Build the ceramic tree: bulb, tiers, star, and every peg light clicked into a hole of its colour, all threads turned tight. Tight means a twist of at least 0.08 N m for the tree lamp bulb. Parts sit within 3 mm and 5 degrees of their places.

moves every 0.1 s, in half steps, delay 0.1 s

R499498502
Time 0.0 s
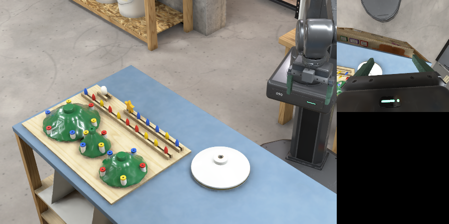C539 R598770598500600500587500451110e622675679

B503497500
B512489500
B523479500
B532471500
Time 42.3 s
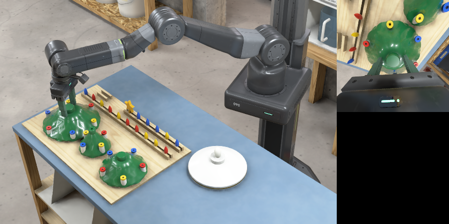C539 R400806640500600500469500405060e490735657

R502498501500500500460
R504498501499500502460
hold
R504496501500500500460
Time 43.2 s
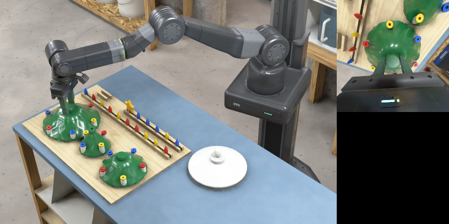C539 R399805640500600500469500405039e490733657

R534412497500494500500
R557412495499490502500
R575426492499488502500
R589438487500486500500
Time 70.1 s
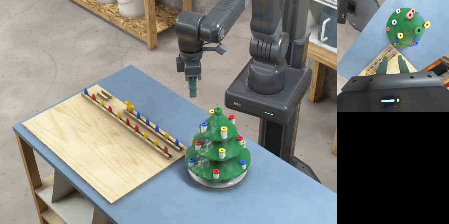C539 R505761599501600500499500400030e564677665

R433542569500530500500
R434542567500530500500
R432540566501532502500
R434542567501532502500
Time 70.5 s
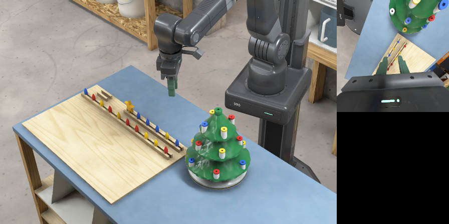C539 R489771614501600500475500403030e556678666

R434542567500530500500
R434542565500530500500
R434544565499532502500
R434544565501532502500
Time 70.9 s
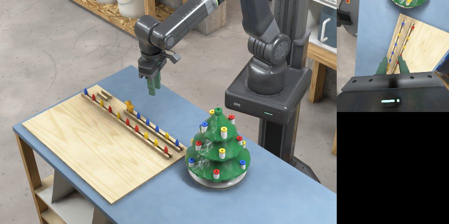C539 R474780628501600500453500412030e546681666

R434546565502530501500
R437548563500528500500
R440550560499528502500
R453548549501524502500
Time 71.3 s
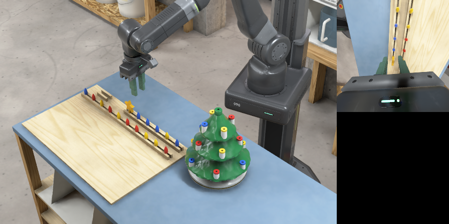C539 R459791642501600500433500425030e533687666

R468544535501516502500
R484536519499508502500
R496528507
R502516501
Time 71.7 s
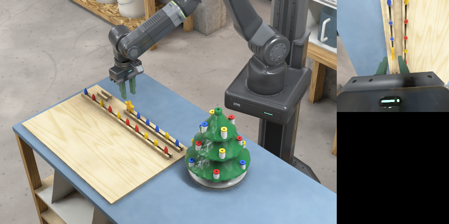C539 R452801649500600500426500433030e527690666

hold
R502496501500500500500
R502496501
R502500501
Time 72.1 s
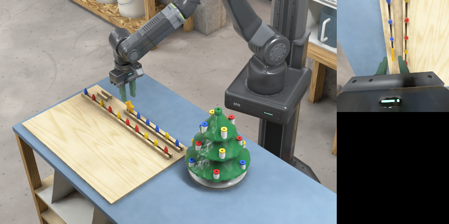C539 R452802649500600500426500433030e526691666

R504510501
R504522501
R504532501500502500500
R504538501
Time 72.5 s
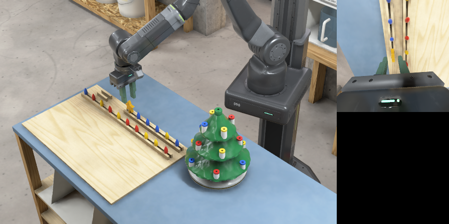C539 R452806649500600500426500433030e524692665

R502536501
R502526501
R504514501
hold
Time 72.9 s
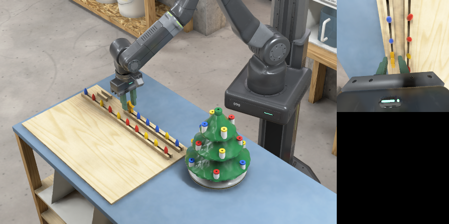C539 R452813649500600500425500433030e521695664

hold
R502498499500500500470
hold
R502498501
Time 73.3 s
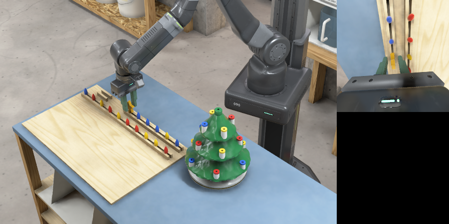C539 R452814648501600500425500434030e521695664

hold
hold
hold
R502496501
R502482501
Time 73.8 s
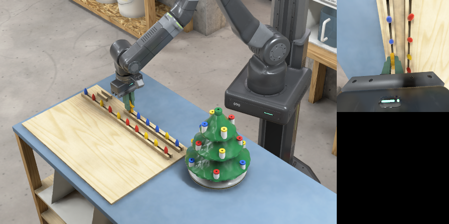C539 R452813649501600500425500433009e521695664

R504470501
R507466498
R513468491500502500500
R527458476500504500500
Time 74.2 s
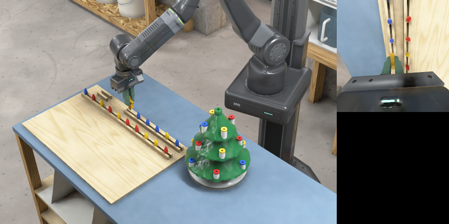C539 R453807648500600500425500434009e525692665

R541446464500506500500
R552434454500508500500
R556428449500510500500
R559428446500510500500
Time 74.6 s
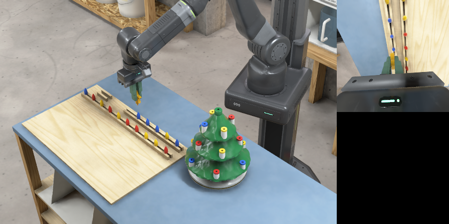C539 R463793638500600500421500439009e537685665

R561430446500510500500
R562428447500510500500
R561428444500510500500
R561430444498510499500
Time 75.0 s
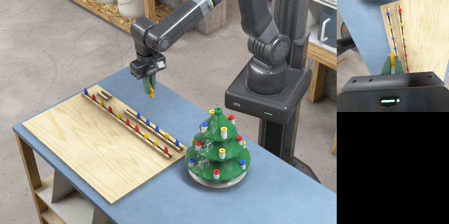C539 R477777625500600501417500445009e550680666

R561432444498510499500
R561432444501510498500
R561434444501510498500
R562434442500510500500
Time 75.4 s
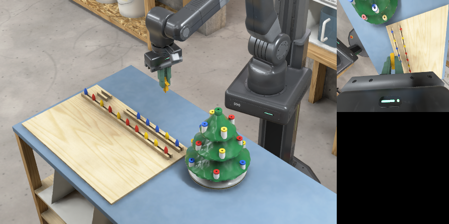C539 R490763613500600501412500452009e560677667

R564434443498510499500
R566438441498510499500
R567442440500510500500
R567446438500510500500
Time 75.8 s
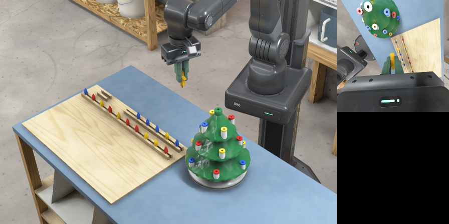C539 R504749599499600500409500459009e566676667

R568454436501510498500
R572468435499508498500
R573486433498508499500
R564514443
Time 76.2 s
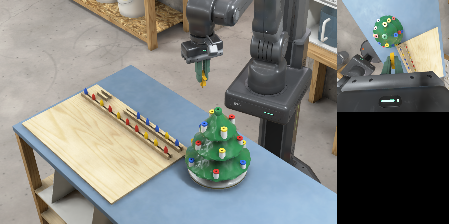C539 R520742585500600500406500465009e569677662

R550538454500504500500
R530544475
R511538491
R502522501
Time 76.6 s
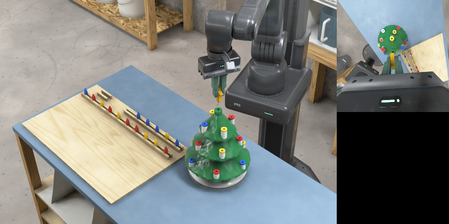C539 R527750577500600501406500467009e570678658

hold
R501498504
hold
hold
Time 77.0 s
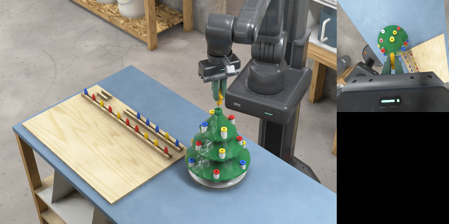C539 R527751578500600500406500467009e570678658

R499508504
R499516504
R499518504
R499516502
R501512502
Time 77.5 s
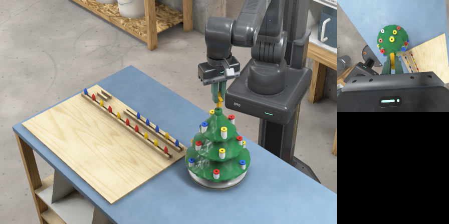C539 R527755578500600500406500467009e570678657

R501510502
R501512502
R501514502
R501512502
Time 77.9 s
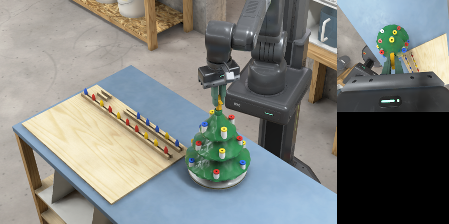C539 R527757578500600500406500467009e570678657

hold
hold
R501504502
R501498502500500500517
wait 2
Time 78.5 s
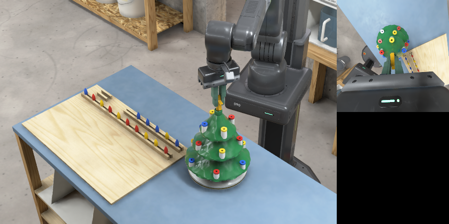C539 R527757578500600500406500467009e570678657

hold
hold
hold
R501494502
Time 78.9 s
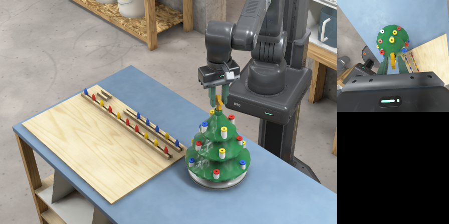C539 R527757578500600500406500467026e570678657

R501482502
R499466504
R496452505502500501500
R487444509504500501500
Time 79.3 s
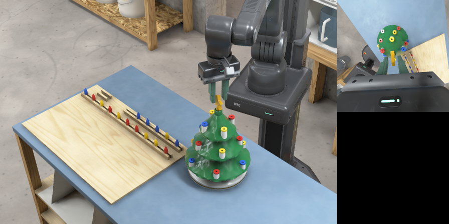C539 R526750578500600500406500467026e570678658

R463450523508502502500
R435466540512502503500
R420496548513504504500
R416524549515504506500
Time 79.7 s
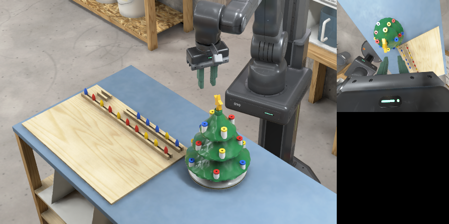C539 R514743585498600508405500469026e566679657

R420546548513504506500
R428562544512504503500
R432570542510504503500
R435574538507504504500
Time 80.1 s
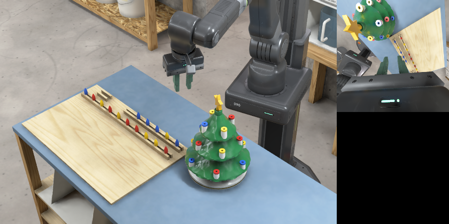C539 R497756595496598517404501472026e559682654

R438574537507502504500
R440576537507502504500
R440578535508502502500
R440576537510504503500
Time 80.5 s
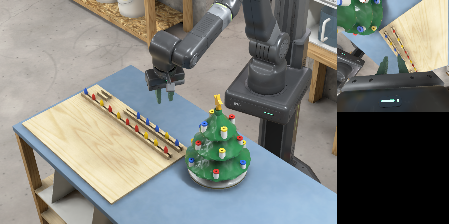C539 R481776604494597524403501474026e550686649

R440576537509502505500
R440574537507502504500
R442574538508502502500
R446576539508502502500
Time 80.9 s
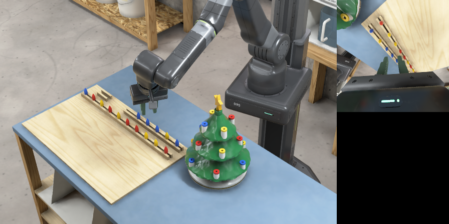C539 R469791611493595529403501476026e538694644

R454576537507500504500
R464572534505500504500
R479558525
R491538516
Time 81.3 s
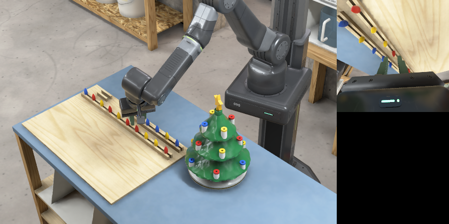C539 R460808618492594533403500476026e529701640

R500516508
hold
hold
hold
hold
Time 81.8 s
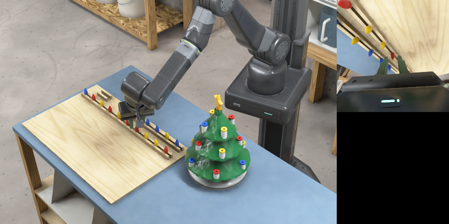C539 R460809619492594533403500476026e529701640

R504498499
hold
hold
hold
R501514504
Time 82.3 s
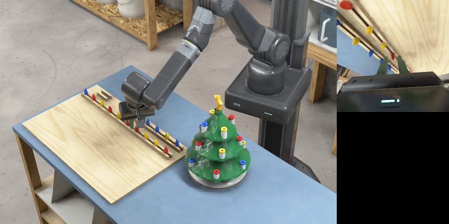C539 R460809618492594533403500476026e529701640

R499528510
R499534512
R499530510
R502518507
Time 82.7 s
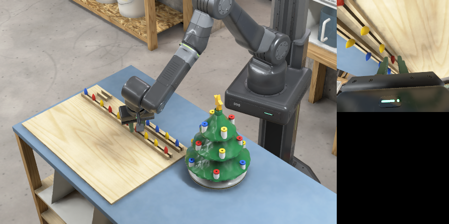C539 R460816620492594533403500476026e526704639

hold
hold
R501498502500500500474
hold
R502498501
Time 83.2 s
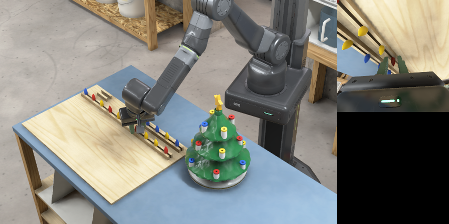C539 R460817621492594533403500476026e526704639

hold
hold
hold
R502494501
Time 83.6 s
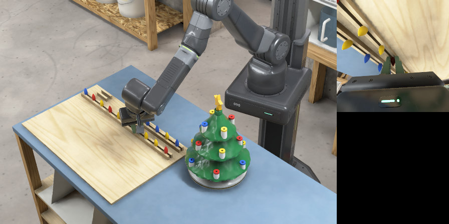C539 R460817621492594533403500476012e526704639

R502482501
R504466499
R514448487
R525438470
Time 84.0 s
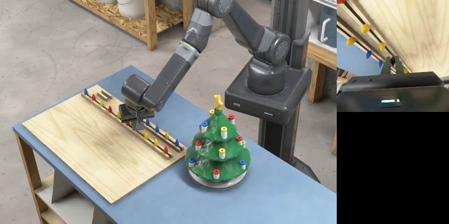C539 R461810620492594533403500476012e529701640

R541438449500502500500
R554444434
R560448425502502501500
R561454423500504500500
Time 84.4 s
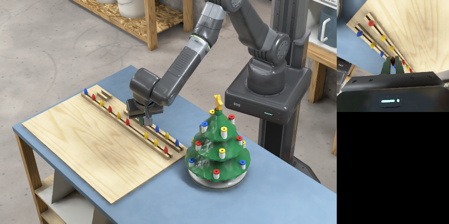C539 R471797606492594534403500477012e538697638

R561460421
R563462422500502500500
R566466421500502500500
R566470421500504500500
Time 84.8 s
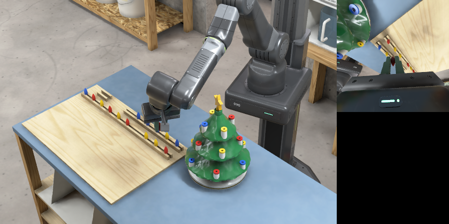C539 R485789588492594534402500479012e546698632

R566474421
R566476421499502498500
R568480419499504498500
R567486421500504500500
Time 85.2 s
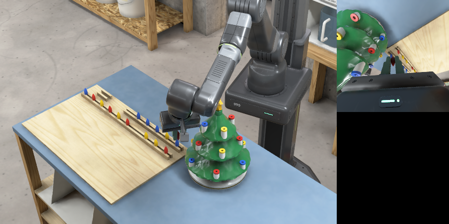C539 R502784567494594534402500482012e552702623

R571494422500504500500
R574502427
R573518437500504500500
R571534455
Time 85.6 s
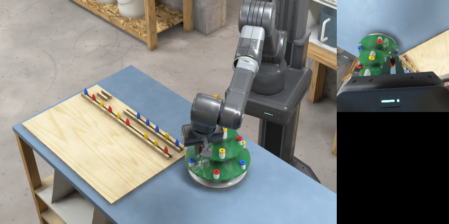C539 R516785553495594534401500484012e559709614

R557548482498502499500
R538552506498502499500
R517542519
R502528521
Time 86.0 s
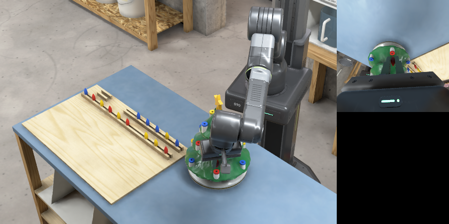C539 R525796552495594534401500486012e563710612

R498512516
hold
hold
hold
hold
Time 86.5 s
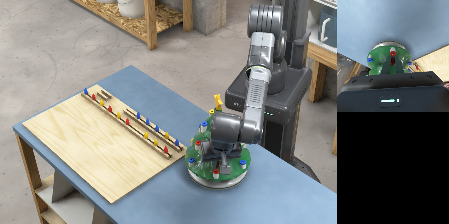C539 R525797554495594534401500486012e563709613

hold
R499498504
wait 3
R498508506
R496516507
R498518506
